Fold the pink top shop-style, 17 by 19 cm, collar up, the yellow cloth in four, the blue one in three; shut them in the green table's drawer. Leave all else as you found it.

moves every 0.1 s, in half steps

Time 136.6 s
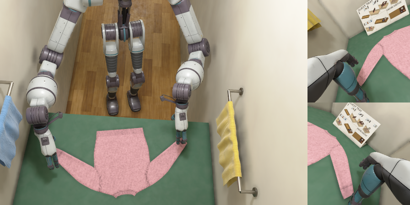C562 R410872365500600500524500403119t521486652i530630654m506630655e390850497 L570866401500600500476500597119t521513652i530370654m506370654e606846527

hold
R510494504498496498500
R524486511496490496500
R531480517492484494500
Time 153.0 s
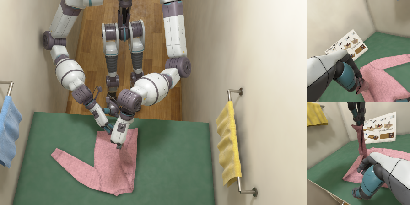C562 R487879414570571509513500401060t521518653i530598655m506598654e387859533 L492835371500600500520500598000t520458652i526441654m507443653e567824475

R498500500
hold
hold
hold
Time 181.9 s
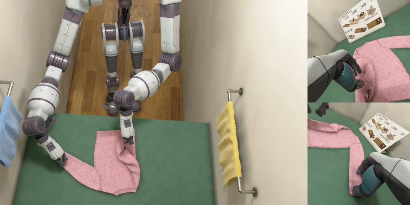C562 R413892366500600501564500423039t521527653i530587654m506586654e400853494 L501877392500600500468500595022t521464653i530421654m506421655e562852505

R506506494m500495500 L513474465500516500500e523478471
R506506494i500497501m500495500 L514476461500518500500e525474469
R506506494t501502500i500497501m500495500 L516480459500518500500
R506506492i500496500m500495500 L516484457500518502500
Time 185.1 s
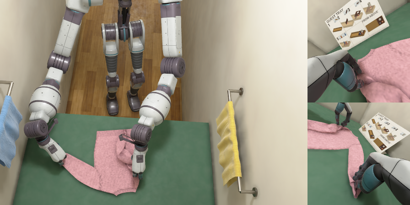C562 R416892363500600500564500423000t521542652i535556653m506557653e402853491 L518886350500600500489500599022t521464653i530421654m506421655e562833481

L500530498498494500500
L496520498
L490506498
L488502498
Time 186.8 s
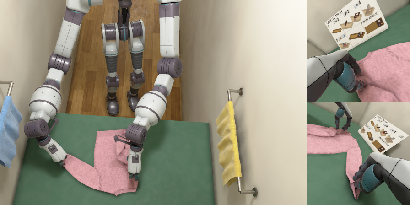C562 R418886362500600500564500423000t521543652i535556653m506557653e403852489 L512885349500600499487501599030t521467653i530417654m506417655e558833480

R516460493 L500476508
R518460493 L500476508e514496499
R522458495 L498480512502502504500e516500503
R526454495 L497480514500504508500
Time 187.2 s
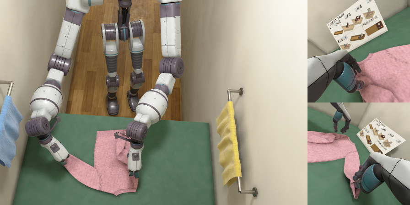C562 R422876360500600500564500423000t521543652i535556653m506557653e403851486 L512879351498600500488500599030t521467653i530417654m506416655e560833480

R530452497500502500500 L497482520500504510500
R534450497 L495482526500504510500
R538448498500502500500 L491482534500504512500
R540448500 L488484540500504512500
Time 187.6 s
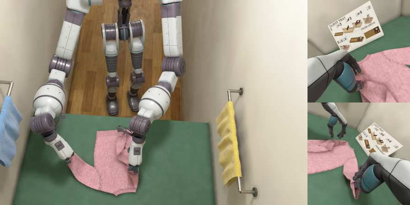C562 R430865360500600500562500422000t521543652i535556653m506557653e406850483 L510875357490599499491500600030t521467653i530417654m506416655e564837485

R544446500500502500500e523496481 L488486544499506514500
R546448500 L486486545499506514500
R548448498500504500500 L484490549501506514500
R548450500 L486492549501506514500
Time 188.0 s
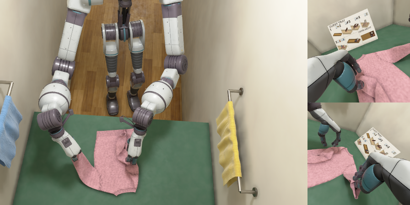C562 R439855359500600500561500421000t521543652i535556653m506557653e410849479 L507873366481598498494500600030t521467653i530417654m506416655e569843493

R550450500502504500500 L486494545499506514500e523522535
R552450498500506500500 L486498543499504514500e535512527
R554454500500506500500 L488502542501504514500e543504522
R556458500500504500500 L490504540501504514500e533508525
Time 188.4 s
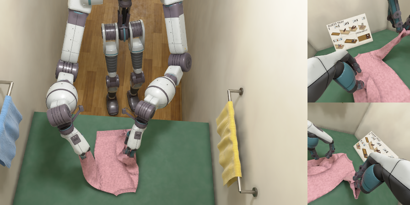C562 R450845360500600500558500419000t521543652i535556653m506557653e416847474 L503872376472596499498501600030t521467653i530417654m506416655e576846500

R554466502500504500500 L488504538501504514500e519514531
R552472502500504498500 L489506536501502514500
R548478504500504498500 L489504534501502514500
R548482504500506500500 L491508532502502512500
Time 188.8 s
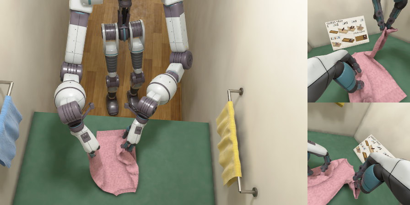C562 R463838360500600500555500417000t521543652i535556653m506557653e422846470 L500873385461592500500500600030t521467653i530417654m506416655e578849507

R548484502 L493508530500502510500
R546486502500504500500 L493508528500502510500
R544490504500506500500 L491508526502502510500
R542492506 L491510526502502510500
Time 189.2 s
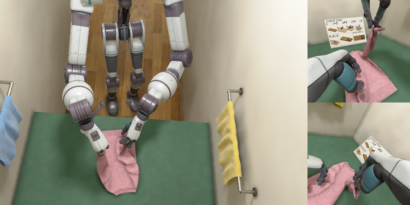C562 R473835361500600500551500414000t521543652i535556653m506557653e428846469 L498874391454589501501500600030t521467653i530417654m506416655e580853513

R540494506500504500500e532502497 L491508526500502510500
R538496504 L493510524500502508500
R524498503500502500500 L497506514
hold
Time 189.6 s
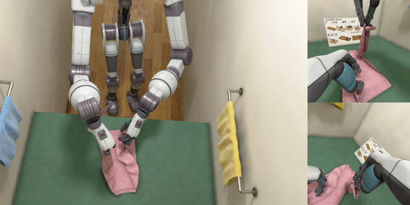C562 R479834362500600500550500413000t521543652i535556653m506557653e434846468 L497876395450587501502500600030t521467653i530417654m506416655e580855518

hold
hold
R500500500
hold
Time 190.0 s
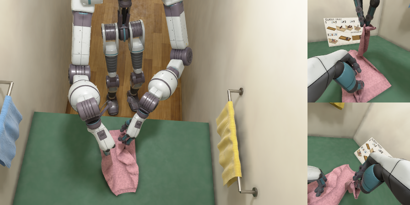C562 R479834362500600500550500413000t521543652i535556653m506557653e434846468 L497876395450587501502500600030t521467653i530417654m506416655e580855518

hold
R502500500
hold
hold
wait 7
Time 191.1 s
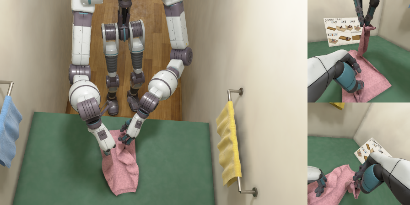C562 R479834362500600500550500413000t521543652i535556653m506557653e434846468 L497876395450587501502500600030t521467653i530417654m506416655e580855518

R512498500e498498496
R522496499500502500500e492494492
R528496497e486490489
R532496497500502500500e496490490
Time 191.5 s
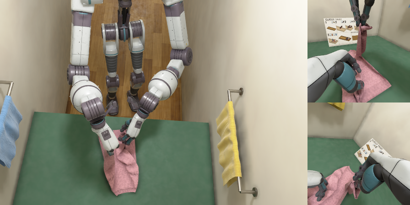C562 R484833361500600500549500413000t521543652i535556653m506557653e432845467 L497875395450587501502500600030t521467653i530417654m506416655e580855518

R536498499500504500500
R540500500
R544498500500502498500e506492490
R546498500500504498500e493486486
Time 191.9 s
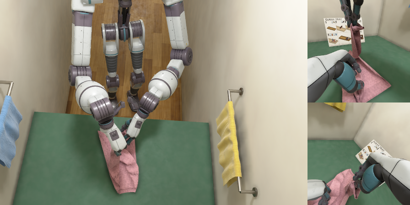C562 R493833361500600500547500412000t521543652i535556653m506557653e435843465 L497876395450587501502500600030t521467653i530417654m506416655e580855518

R540504500e500492490
R538510500500502500500
R536510501500504500500
R536504501e504494494
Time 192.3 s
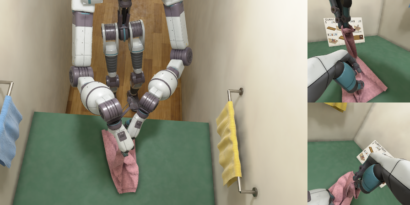C562 R500835361500600500545500411000t521543652i535556653m506557653e437842463 L497876395450587501502500600030t521467653i530417654m506416655e580855518

R532508501e490492492 L500500500
R522508501498502500500e488494494
R512508502e494498498
R504500500500500498500
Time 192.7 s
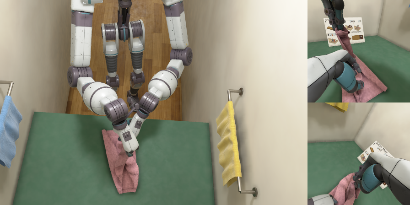C562 R506836362499600500543500410000t521543652i535556653m506557653e435841462 L496876395450587501502500600030t521467653i530417654m506416655e580855518

hold
hold
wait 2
R498500500
hold
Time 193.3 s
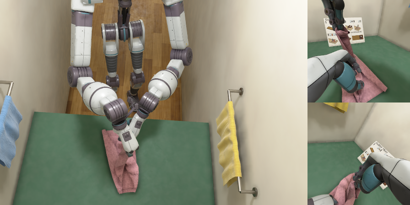C562 R506836362500600500544500410000t521543652i535555653m506557653e435841462 L497876395450587501502500600030t521467653i530417654m506416655e580855518

R498500500
hold
hold
hold
R482500497
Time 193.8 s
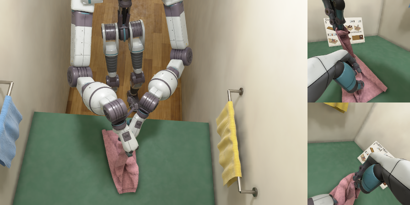C562 R505836362500600500544500410000t521543652i535556653m506557653e435841462 L497876395450587501502500600030t521467653i530417654m506416655e580855518

R462502496500498500500
R450502496500496500500
R448502496500496500500
R444500494500496500500 L490502502500496496500
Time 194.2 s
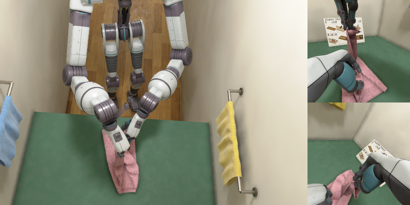C562 R496837361500600500546500411000t521543652i535555653m506557653e429841463 L496876395450587501502500600030t521467653i530417654m506416655e580855518

R442502496502494500500 L482504503500494492500
R434506495502494500500 L476504505500492490500e486500491
R430506495500494500500 L476502503500490488500e491496486
R428510497500494500500 L474504503500488488500e489496484
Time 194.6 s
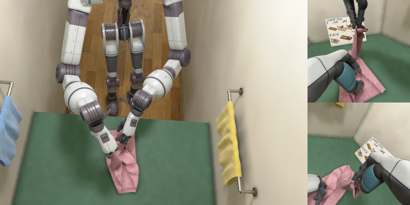C562 R482837360500600500550500413000t521543652i535555653m506557653e419841465 L492877395456590498496500600030t521467653i530417654m506416655e577855516

R430514497500496500500 L472508505501488486500e483496483
R430520497500496500500 L472508503501488484500e471500483
R432524497500496500500 L470506501503486484500e459502482
R438530500 L466510501505486484500
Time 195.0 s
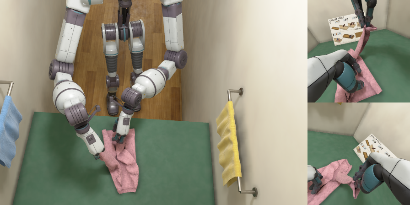C562 R465843359500600500553500415000t521543652i535555653m506557653e409841469 L486879396468595496485499599030t521467653i530417654m506416655e571855513

R442528500500498500500 L464510501505486482500
R448526500500496500500 L466510501503484482500
R454530500 L466514501503484482500
R460528500500498500500 L470516501505486484500
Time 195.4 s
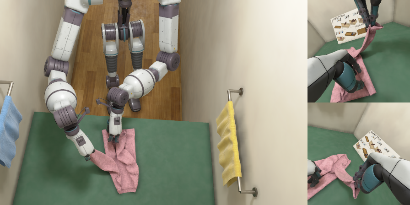C562 R454848359500600500555500416000t521543652i535555653m506557653e402842474 L479882396481598496474499596030t521467653i530417654m506416655e559855509

R464524501500498500500 L472514499505486484500
R478514501 L476516499503486484500
R494504500 L476516499503488484500
L480516501505490486500e473486477
